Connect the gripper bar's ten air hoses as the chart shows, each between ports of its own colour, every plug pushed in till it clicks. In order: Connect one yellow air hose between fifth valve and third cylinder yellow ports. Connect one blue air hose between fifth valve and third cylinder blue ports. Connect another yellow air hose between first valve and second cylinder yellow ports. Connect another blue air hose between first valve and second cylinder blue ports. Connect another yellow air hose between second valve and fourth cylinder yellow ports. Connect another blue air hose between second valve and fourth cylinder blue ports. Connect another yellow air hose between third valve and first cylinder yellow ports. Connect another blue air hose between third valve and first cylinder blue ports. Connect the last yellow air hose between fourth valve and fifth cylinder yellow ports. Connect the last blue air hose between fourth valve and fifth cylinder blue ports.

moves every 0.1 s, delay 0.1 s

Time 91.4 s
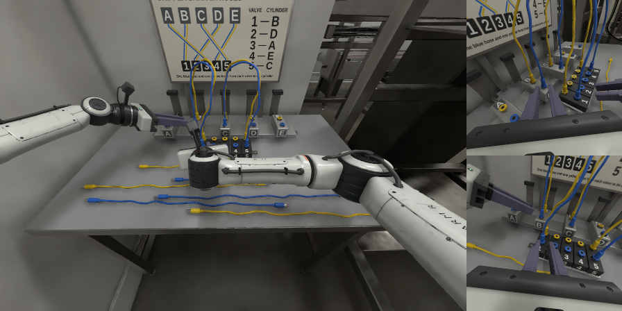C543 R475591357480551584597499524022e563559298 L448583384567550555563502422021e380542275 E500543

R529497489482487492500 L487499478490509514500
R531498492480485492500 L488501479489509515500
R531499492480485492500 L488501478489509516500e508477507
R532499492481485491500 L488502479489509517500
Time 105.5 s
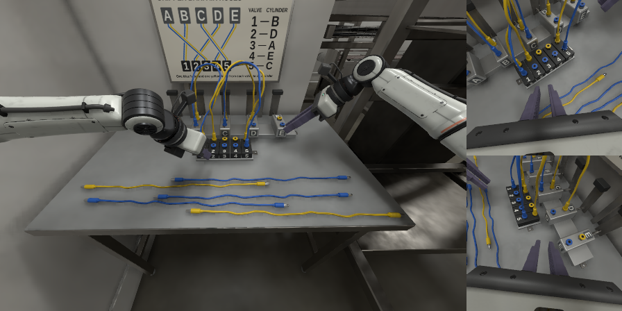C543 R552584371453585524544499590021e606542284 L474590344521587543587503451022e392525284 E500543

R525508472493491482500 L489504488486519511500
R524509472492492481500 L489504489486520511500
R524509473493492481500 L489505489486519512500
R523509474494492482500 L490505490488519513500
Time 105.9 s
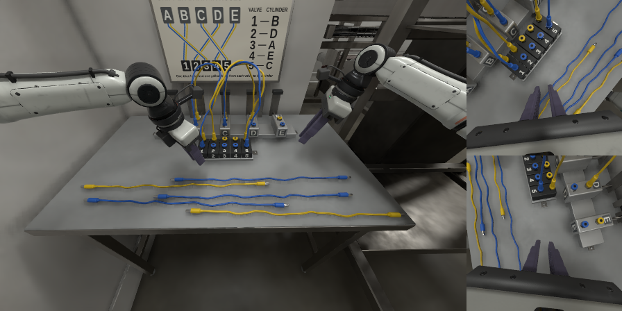C544 R563588358477597510532498595021e607538283 L470592338515597518568503427022e397523287 E500543

R524510476494492482500 L490506492490519514500
R523509478495492482500 L490506494491519515500
R522510480496491482500 L490507497493519516500e529494513
R522511482497491482500 L491508498494519517500
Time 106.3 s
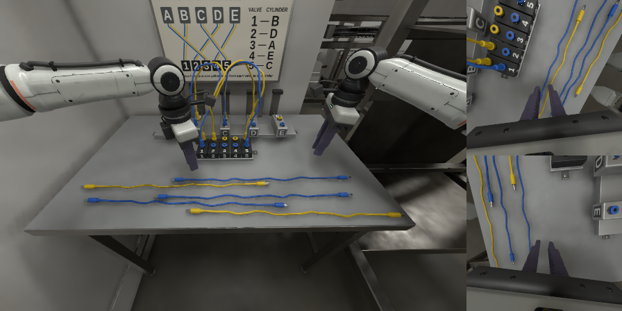C544 R572591349500600502521498598021e608536283 L466594335499600502546502411022e405523291 E500543

R522512483497492482500 L491507499495518518500
R521511484497492483500e502498498 L492508500496518517500
R519510485498492484500e502496498 L493507500496517515500
R516508487498493487500e502498498 L494506499496514513500
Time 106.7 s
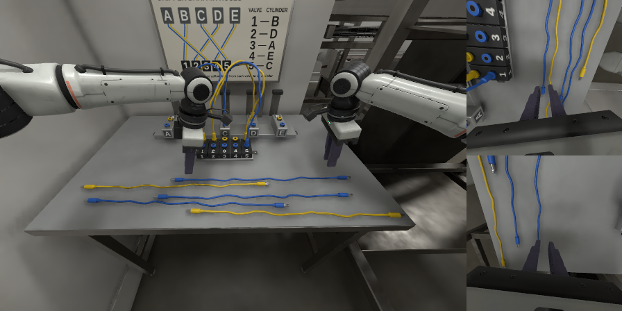C544 R583597340530595500506499600021e610535281 L461598335470595498515503401022e420522297 E500543

R511506491498496491500e501501499 L495504500498510510500
R506503495499498494500e500501500 L497502500499506506500
R502502497e500501500 L499501500
R500501499500499499500e500500500 L500501500500501501500
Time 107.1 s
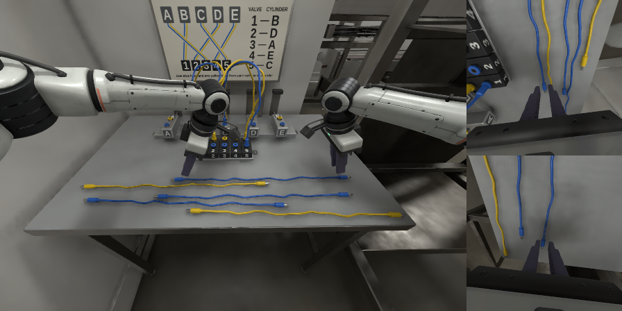C544 R587599337541591500500500600021e610535281 L460599335458591499502500400022e425522298 E500543

R500500500e500500500
Re500501500
hold
hold
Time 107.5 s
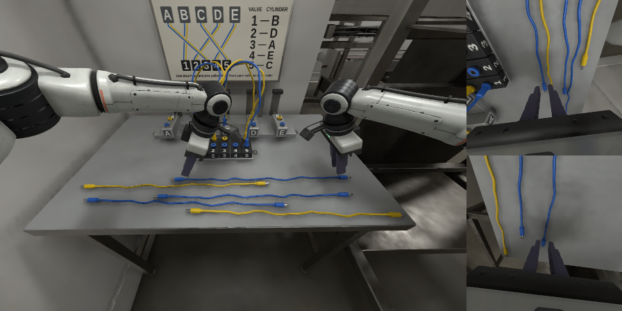C544 R588599337542591501499500600021e610535281 L460599335457590500501500400022e425522298 E500543

hold
hold
R504504500 L495504500
R509509499 L491509500
R514514499 L487514500500500499500
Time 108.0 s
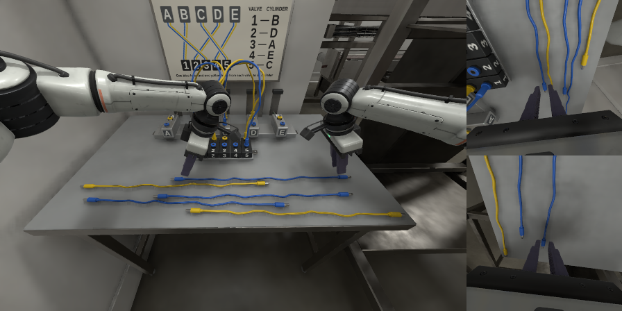C543 R589600336542591500499500600021e611536280 L458600335457590500501500400022e423523298 E500543

R516517500 L485516501
R513516500 L487516501e492505500
R508515500 L492515500e495504500
R505512500 L495512500e496505500
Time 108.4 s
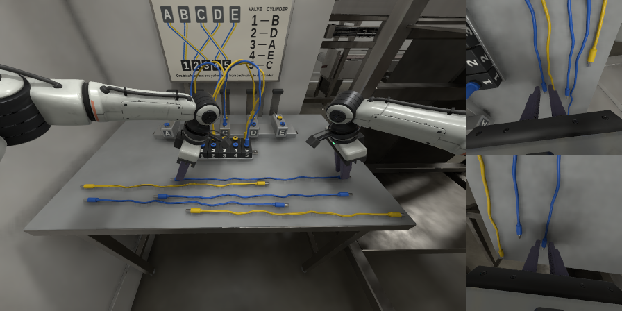C544 R595608336542591500499500600021e613539278 L453607335458591500501500400022e419526297 E500543

R503508500 L497509500e498504500
R502504500
hold
hold
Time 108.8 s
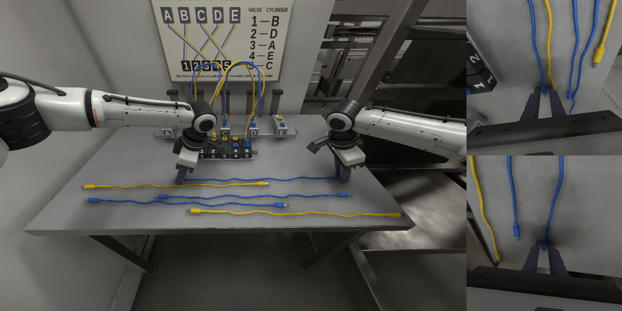C544 R596611336542591500499500600021e614540277 L451611335458591500501500400022e419527297 E500543

R499500500500500500486 L500500500499499500486
hold
L500500500500500500500
L500500500
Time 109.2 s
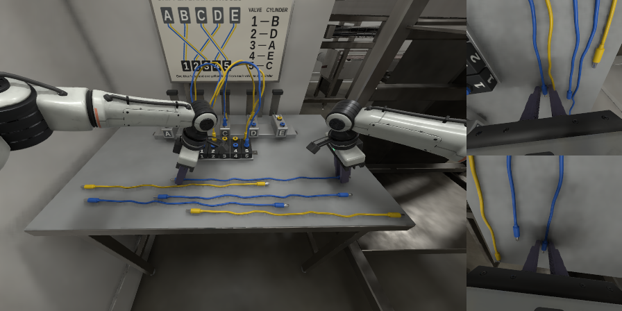C544 R596611336542591500499500600021e614540278 L451610335458591499502499400015e419527298 E500543

hold
hold
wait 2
R500495501500500502500 L500495501500500498500
R499489502500500504500 L501489501500500496500
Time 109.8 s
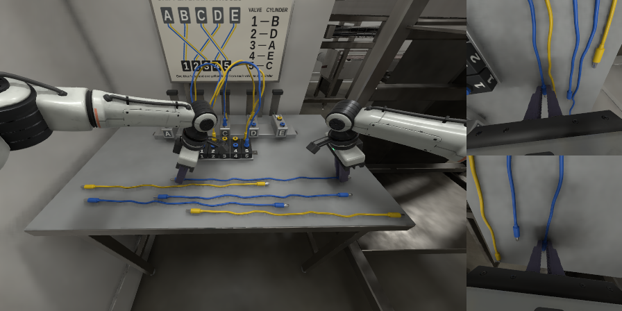C544 R596611336542591500499500600013e614540278 L451610335458591499502500400013e419527297 E500543

R497482503500501508500 L501483502501498492500
R495478505500502511500 L501479503502495489500
R491476509501504515500 L501477503503492485500
R488477512502505518500 L500477503505489482500
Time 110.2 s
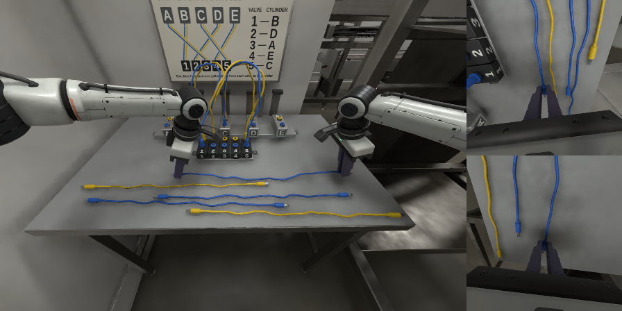C544 R594604338531595500501500600012e615538276 L452604336468595500505501400013e412524295 E500543

R486478514502506519500 L500478502505486481500
R485480515502507520500 L500480502505485481500e466496479
R484481515503508520500 L501482503506485481500e466499477
R484482515503508520500 L501481503506484480500
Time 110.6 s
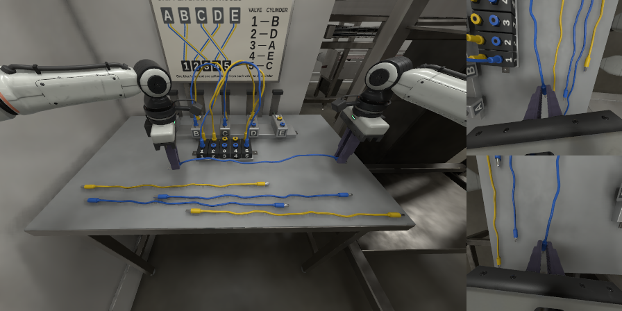C544 R588593345499600501512499599012e616536274 L452593337500600505529505404013e393522284 E500543

R483482516503507520500 L501482503506484480500
R482483517503507520500 L502484504507484481500
R480486518504508519500 L504486506509484483500
R478488519505509518500 L506488507510483484500
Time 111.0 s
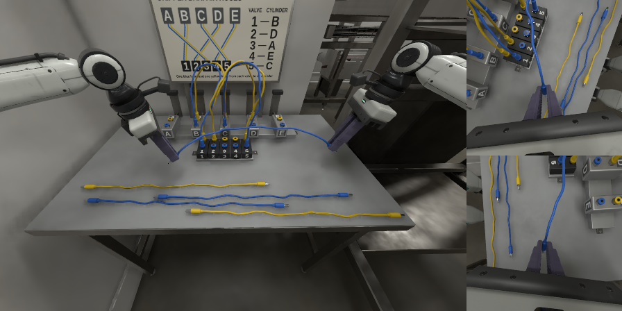C544 R581586351473596507522499597012e616537275 L453586339523596517550503414013e383525276 E500543

R477490521506509517500 L507490508511482486500
R476492523507509517500 L508492510512482487500
R475493523507510517500e504508495 L509493511513482487500
R473493523507510517500 L510494511514482488500
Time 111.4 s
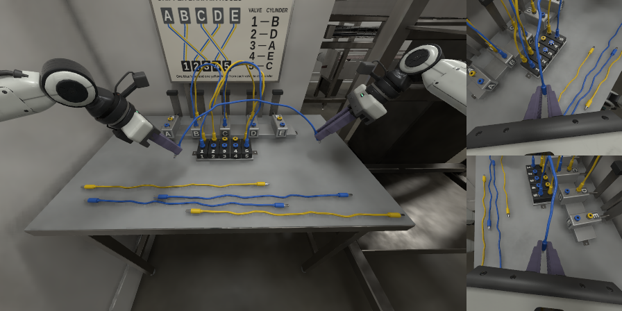C544 R569581362448582522537499593012e617542274 L456581343536582544575503434013e373530265 E500543

R470494524508509517500 L512495512515482489500
R468497525509509517500 L514497514516483490500
R465498525510510517500 L517498517517483491500
R463498526511510516500 L519499518517483492500e518516527
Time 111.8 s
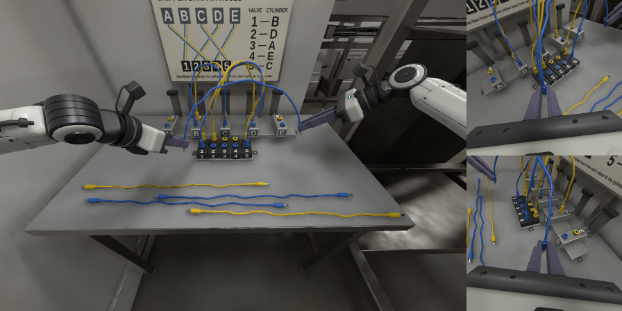C544 R556579373433563540551499586012e617549273 L462579349532563571590502457013e374535267 E500543

R460498526509509514500 L523504517515482494500e530518539
R457498525507509511500 L526509516513482495500
R456499524505507506500 L526512519509483497500
R458500523503505503500e477500522 L523513522505486498500
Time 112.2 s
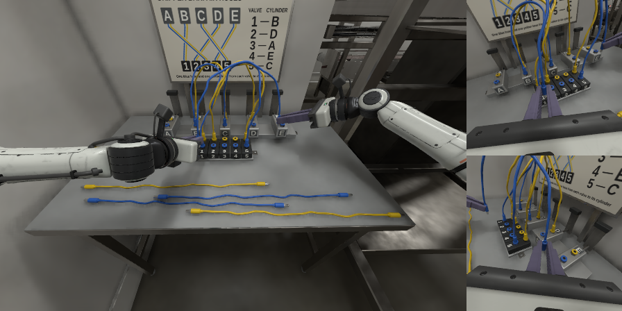C544 R538578384430544556562500578012e611555278 L473582356516545588598500482013e392544285 E500543

R464501522501503501500e475497522 L517511524502491499500
R472502520e476496519 L510508524500495500500
R481502514e481498514 L504504519
R489501509 L501502513
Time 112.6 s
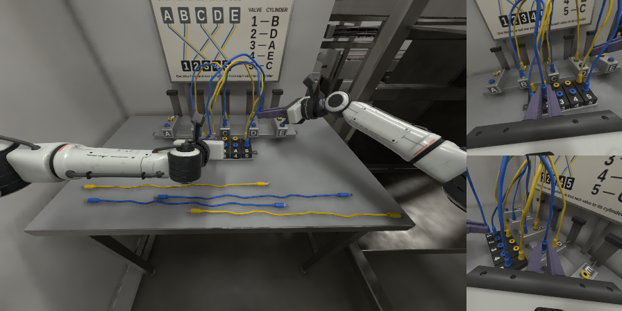C544 R524578392431542559565500576012e603554285 L479586365505542591600500495013e402547292 E500543

R495500504 L500501506
R498500501 L500500502
hold
hold
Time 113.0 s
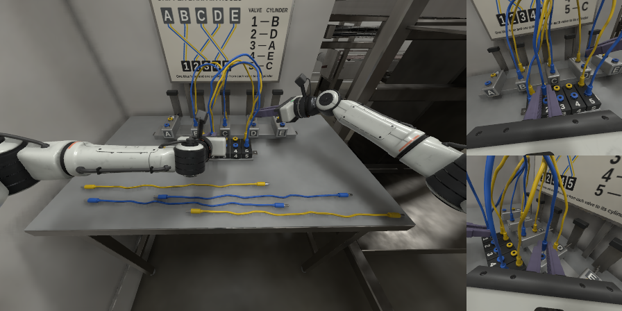C544 R521579395431542559565500576012e599554287 L479587369505542591600500495013e403547292 E500543

hold
R500503500 L500503500
R500507501 L500507500
R500509502 L500510501
R500510502 L500510501
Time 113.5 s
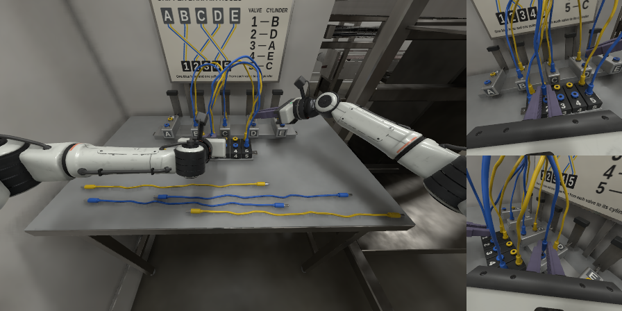C544 R521581395431543559565500576012e599555287 L479589369505542591600500495013e403548292 E500543

R499510500 L500509500
R499509500 L500508500e502500501
R500509500 L500509500e502500501
R500511500500501500500 L500511500e501504500
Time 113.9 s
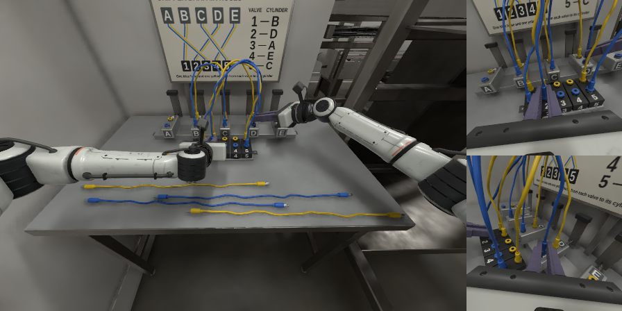C543 R521584396431542559565500576012e598558287 L479593370505541591600500495013e404550293 E500543

R500515500 L500514500
R500516500 L500515500
R500517501 L500516500
R500518501 L500517500
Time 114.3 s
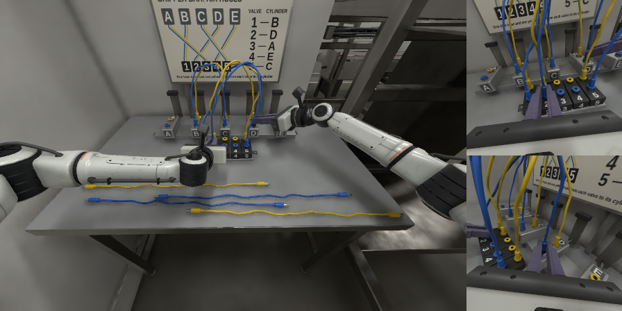C543 R521586396431540561566499575012e598560287 L479595370505540592600500495013e404552293 E500543

R500517501
hold
R500510501 L500509500
R500506501 L500505500
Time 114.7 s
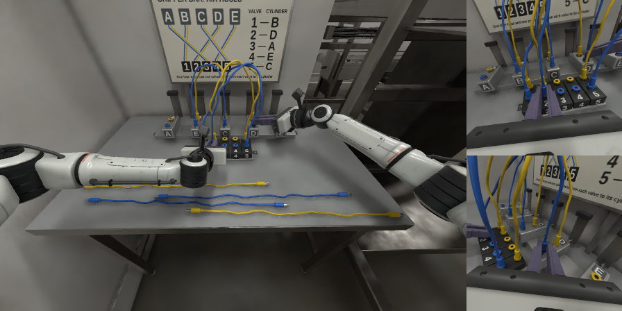C543 R521587396431540560566500575012e598561287 L479596370505539592600500495013e405553293 E500543

R500502501 L500501500
R500498501 L500498500
R500497500 L500497500
hold
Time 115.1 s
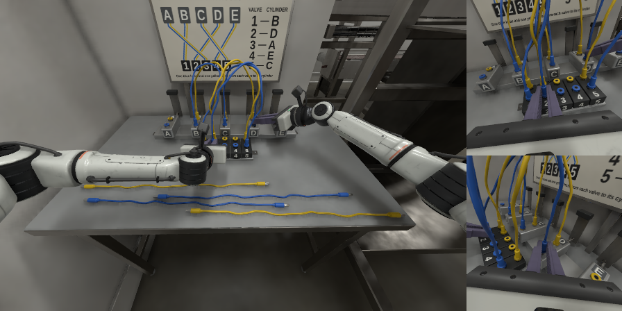C544 R521587395432543559566500575012e598559287 L479595369505542591600500495013e404552292 E500543

hold
R500497500500500500514 L500497500501500500514
R500497500500500500509 L500497500501500500508
hold
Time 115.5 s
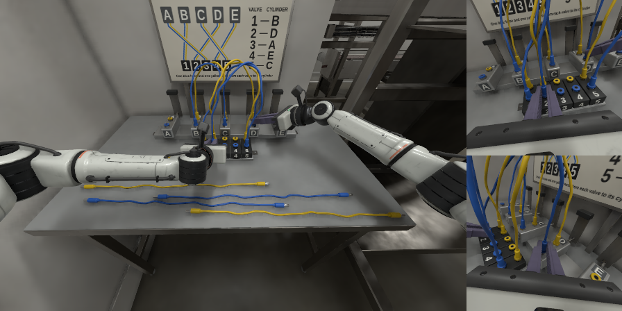C544 R521587395432543559566500575016e598559287 L479595369505542591600500495021e404551292 E500543

L499499499
hold
hold
hold
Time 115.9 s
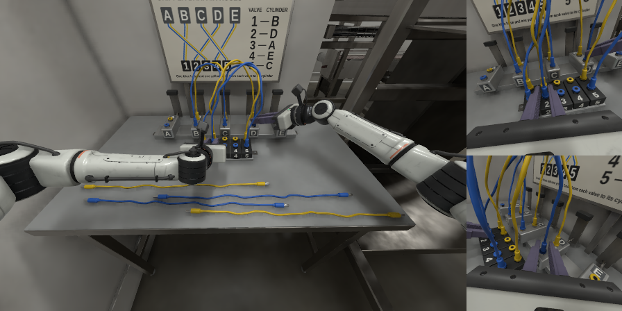C544 R521586395432543559566500575021e598559287 L479595369505542591600500495021e404551292 E500543

hold
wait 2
R504499496 L500499494
R509497492 L499497488
R514495485500499499500 L497494480498501501500e492493497
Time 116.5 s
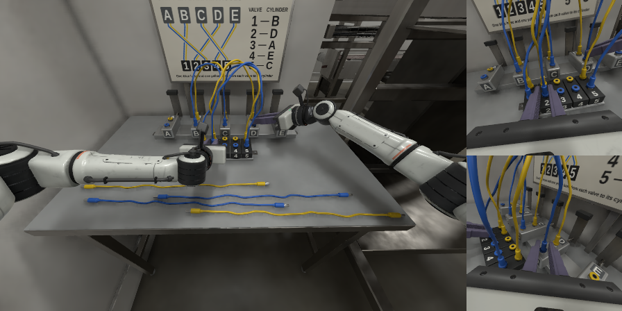C544 R522586394432543559566500575021e599559286 L479594367505542591600500495021e404551292 E500543

R516494479499498498500 L494493474496502501500e488489495
R514494473496496495500 L487493471492504502500
R508495470494494491500e516480492 L479495472487507503500
R500497468491491487500e506474501 L472497475482509504500
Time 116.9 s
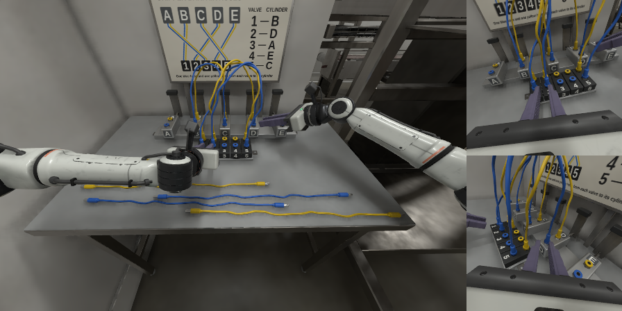C544 R529583383433551554562499579021e609553280 L473591355509553584599502488021e393545286 E500543

R494499467489490484500 L467498478478511505500
R492500468489489483500 L465498479477513505500
R492501468489489483500 L464499480477513505500
R493502469490490482500 L463499482479514507500
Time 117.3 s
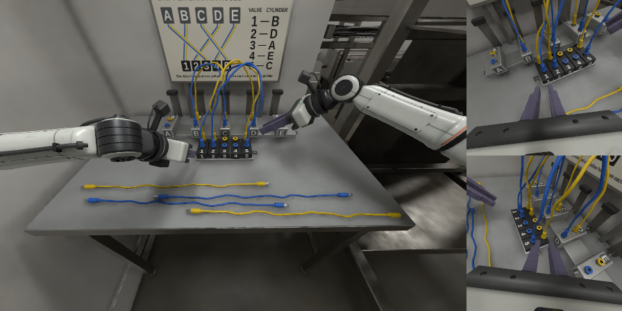C543 R526583368441574533548499588021e607543284 L458591345517578560595503469021e378535273 E500543

R494504470491491482500 L463500483481516508500
R494506470492492482500 L462502483483517509500
R495507472493492482500e483481510 L461503484485519510500
R496508472493492483500 L460503484485520511500
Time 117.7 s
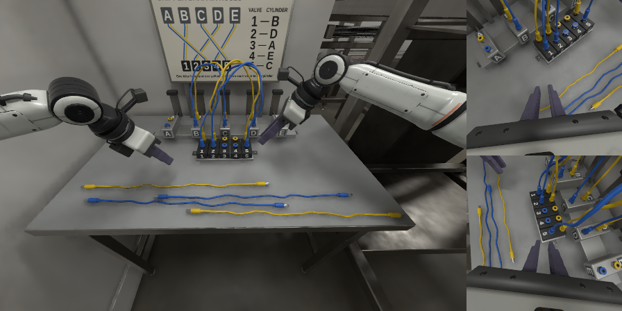C544 R524585356458589519538498593021e602537287 L443591338518591536585504448021e374532266 E500543

R496508472493492483500 L460503485486520512500
R496509473494492482500 L461504486487520512500e502495502
R495508475494492482500 L460505486487520512500e503493503
R494509478495492482500 L460505488488520514500
